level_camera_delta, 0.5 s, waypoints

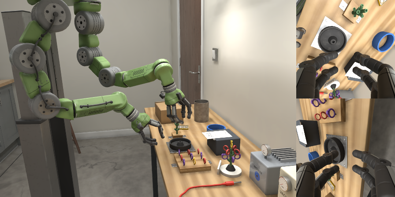R 23 450 1029, 66 74 8, -74 67 -9, 28, tips 19 -22 147, 18 22 146, -18 22 146, -18 -22 146. L 143 369 1056, 34 94 5, 75 -30 59, 32, tips 19 24 146, 18 -24 146, -18 -24 146, -18 24 146. Base. Camera 1315, -1 24 97, 100 5 0

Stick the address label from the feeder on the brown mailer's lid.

R506505498500500500501t500500500i500499500m500499500r500500500 L578520441529556476501i500500500m500500500r500500500 B500500500
